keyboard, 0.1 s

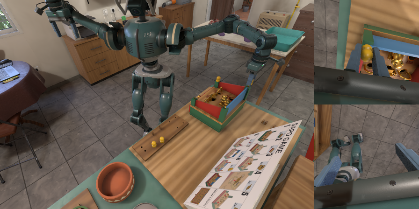R -500 267 877, 0 100 0, -95 0 30, 110. L 459 504 687, 0 100 0, -74 0 -68, 22. Base. Camera 712, -4 68 73, 100 7 0

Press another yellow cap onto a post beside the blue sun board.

L> f6 x21
